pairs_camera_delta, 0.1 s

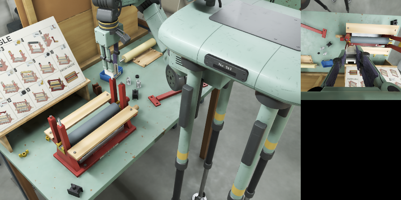R -137 -131 1031, -2 74 68, -62 52 -58, 26. Base. Camera 928, 0 -74 -67

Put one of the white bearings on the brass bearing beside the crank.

position x=+16 y=-4 z=+9 rotation rx=+0.0 ry=+2.2 rz=+1.3 grip=-26 | base forward=+0 left=+0 turn_left=+0.0
